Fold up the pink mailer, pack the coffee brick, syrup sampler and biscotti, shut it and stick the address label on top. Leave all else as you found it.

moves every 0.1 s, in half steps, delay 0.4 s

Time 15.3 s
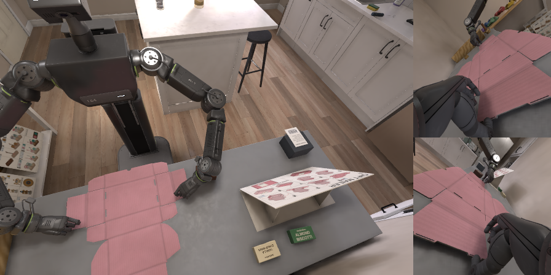C557 R378713282514599500599486503031t512509592i513567591m505537562r492534556l482533550e308653336 L489712317489599492583513555031t512491592i513433592m505463563r492466555l482467550e517652402

R569480525 L430480478t503494497
R571494524e527502482 L429494476e489502470
R571508524 L429506476t502500499e486506469
R568518523t501497501 L433516479t502503501e483510468
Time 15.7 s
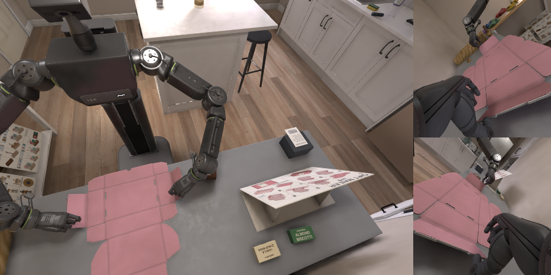C557 R384703284513599500599487503028t512511590i513567591m505537562r492534556l482533550e308649335 L484703316489599492583513555028t512489590i513433592m505463563r492466555l482467550e518649401

R564522523t500496501 L436522481t501505501
R556528525t499496501 L441530486t500505501
R548538523t499496500 L449538488t500504501
R535536516t499497500 L461538491t499504500
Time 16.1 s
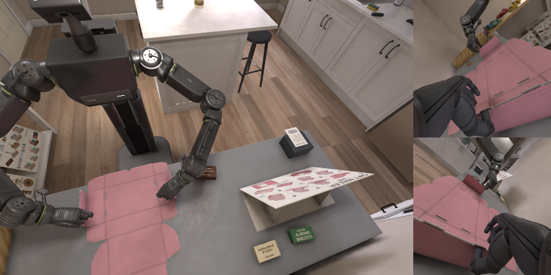C557 R396702287513599501599487503023t515516589i513567591m505537562r492534556l482533550e312649332 L472702311489599493583513555023t514483588i513433592m505463563r492466555l482467550e517648396

R521524510
Rt499498500
L496502502
hold
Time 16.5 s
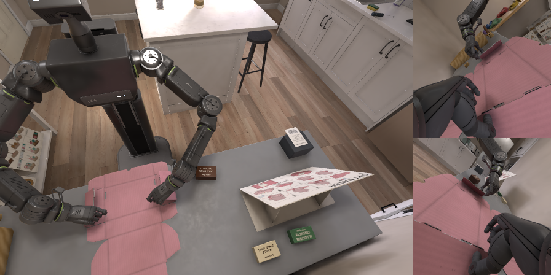C557 R405707290514599501599486503027t514512590i513567591m505537562r492534556l482533550e317652330 L462707309488599493583514555027t514488590i513433592m505463563r492466555l483467550e513652391

Lt499501500
hold
hold
hold
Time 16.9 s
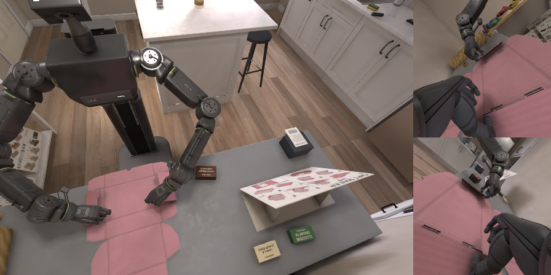C557 R407709291514599501599486502029t513510591i513567591m505537562r492534556l482533550e319654330 L461709308488599492582514555029t513489591i513433592m505463563r492466555l482467550e511653390

R500494500t501500499 L501494502t500500499
R496468493t501501499 L507468496t500499499
R493440483500498500500 L516440492
R486426469500494500500 L530426484500504500500
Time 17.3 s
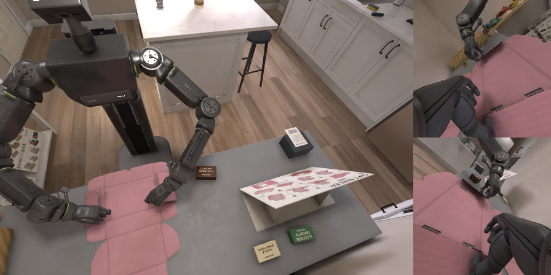C557 R407709291514599501599486502029t513510591i513567591m505537562r492534556l482533550e319654330 L461710308488599492582514555030t513490591i513433592m505463563r492466555l482467550e511653390

R481434454500488500500 L544434477500512500500
R470460430500478500500 L566460462500522500500
R466488416500468500500t500499500 L577490453500532500500
R471524427500472500500 L567524459500528500500t500501500
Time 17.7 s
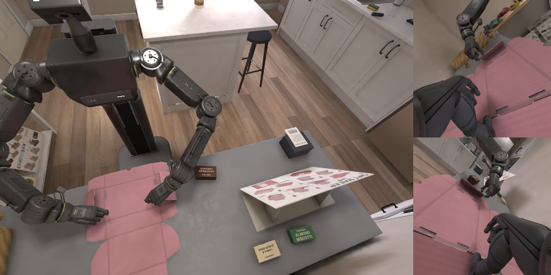C557 R406704289514599501599486503028t513511590i513567591m505537562r492534556l482533550e318652330 L462703307488599492582514555029t513489590i513433592m505463563r492466555l482467550e512652390

R480554452500482500500 L546554472500518500500
R488580477e556524496 L523580488e459526465
R495590494e548528502 L509590500e462530475
R496570502 L502568504
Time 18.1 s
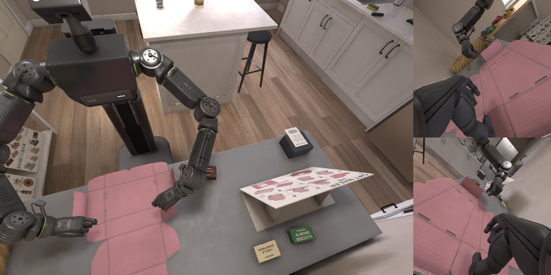C557 R401698277514599503598486516028t513511590i513567591m505537562r492534556l482533550e324650326 L473698300487599494589514543028t513489590i513433592m505463563r492466555l482467550e510649385

L500538504499500498500
R499512503498500501500
L499502503
hold
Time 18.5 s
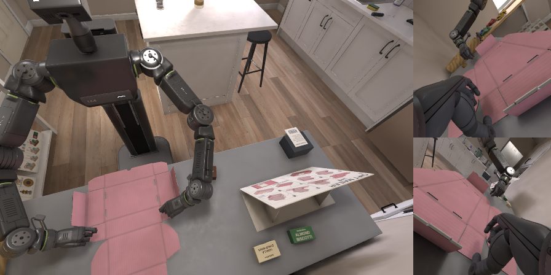C557 R399711273514599504597486522028t513511590i513567591m505537562r492534556l482533550e333653325 L478711298487599495591514538029t513489591i513433592m505463563r492466555l483467550e503653378

R499498503
hold
R499506503 L496506502
R500518504 L495518503
R503524505 L490524503
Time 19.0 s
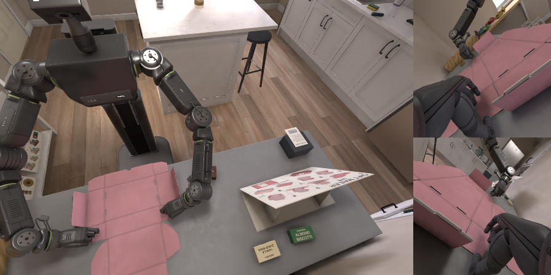C557 R399714273513599503597486522028t513511590i513567591m505537562r492534556l482533550e335655325 L478714298487599495591514538029t513489591i513433592m505463563r492466555l482467550e501654378

R505518506 L489518501
R510506506 L487508500
R510500506 L488500499
R511492508 L488492499
R510480506t499500500 L488480499t500499500
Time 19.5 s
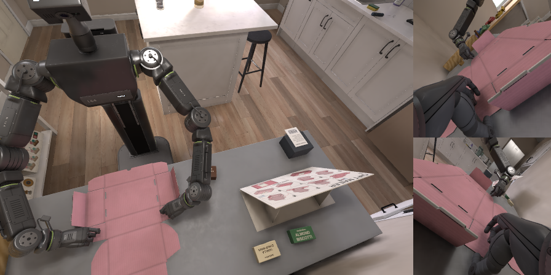C557 R399716273514599503597486522028t513511590i513567591m505537562r492534556l482533550e336656325 L477716298487599495591514538029t513489591i513433592m505463563r492466555l482467550e500656377

R510470506 L488470499
R513464507 L486464498
R519460510t500503499 L478460496t500497499
R530454514t500504499 L467454492
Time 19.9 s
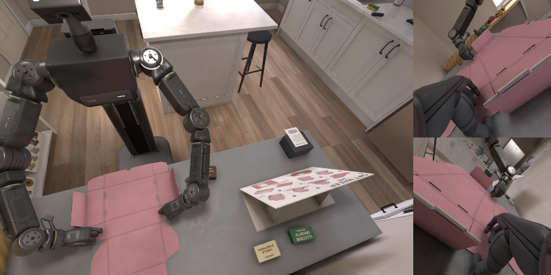C557 R401717273513599503597486522029t513511591i513567591m505537562r492534556l482533550e337656326 L475717297487599495591514538029t513490591i513433592m505463563r492466555l482467550e499656377

R543452518501500497500t500504499i500498500r500500499 L455452487t500496499i500503499
R554458522t500507498i500495499m500500498r500500498l500500499 L443456485497500504500t500493499i501505499m500500498r500500498l500500499
R564470523503498492500t500508498l500500498 L436470481496502509500m500500497
R569488525505498484500t501508499m500500497r500500498 L431486480495502516500r500500498l500500498
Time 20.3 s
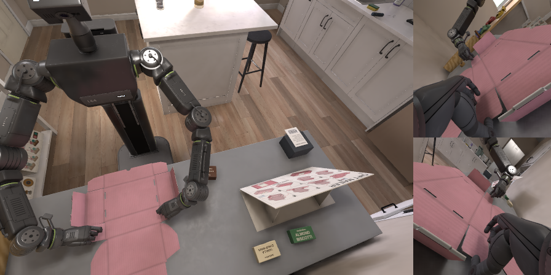C557 R402712274513599503597487521032t513508592i513567591m505537562r492534556l482533550e335655325 L474712297488599495591513539032t513492592i513433592m505463563r492466555l482467550e501654377

R571510524508498476500t501508499i500497500r500501498l500501498e530524505 L432510477492502524500t502491499i500503500m500500498r500499498e471524483
R567534521511500469500t502507499i500496499 L433532476491500530500t502492499l500499499
R558552517512500467500t503504500i501495499m500500499r500501498l500501498 L443554478488500533500t503494499i500505499m500500498r500499498l500499499
R545562513511500465500t502501501i500495499m500500499 L455564483487500536500t503500501i501505499l500499499
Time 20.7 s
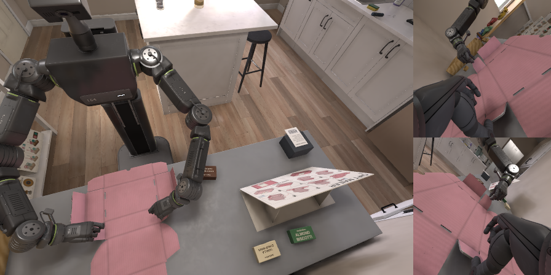C557 R409702276514599502597486521030t511508591i514564591m505537561r492534554l482533549e336652324 L467702295488599493591514539031t511494591i514437591m505463561r492466554l482467549e502651376

R532546515507500469500t501501500i500498500r500500499 L465548493486500530500t501499500i500503500
R519542519502500478500t500502500i500498500l501500500 L475542504491500518500t500498500i500502500m500500501
R510534515t501503500i500497500 L485534506496500509500t501497500i501504500m500500501
Rt501504500i500496500 L492522502t501495499
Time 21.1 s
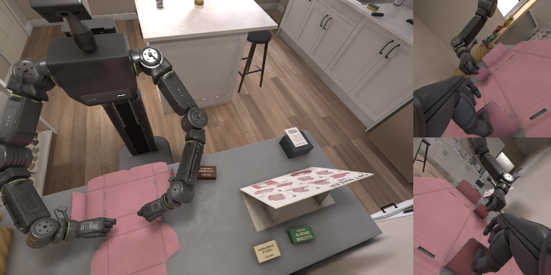C557 R421705280528596507594471521017t513518589i514559590m505537559r492535552l482534547e341657325 L456705291474596489588528537018t512482590i514440591m505463559r492465552l482467547e497656374

R503510501t501499501i500502502m500500504r500499504l500499504 Lt501500501i499498501m500500504r500501504l500501503
R500502500t501498501
R499500503500500500500r500499503l500499502 Lr500501503
Rt500498501r500500501l500500501 Lt501502501r500500501
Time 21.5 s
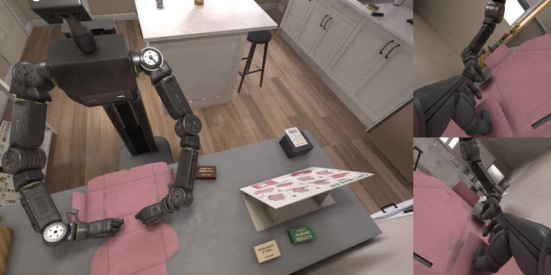C557 R425712282541591509588458520012t513521589i515556590m505537558r492535551l482534547e346663328 L451712290461591484584542535013t513479589i515444590m505463559r492465551l482466547e490663373

hold
Rt500497501
Lt500502501
hold
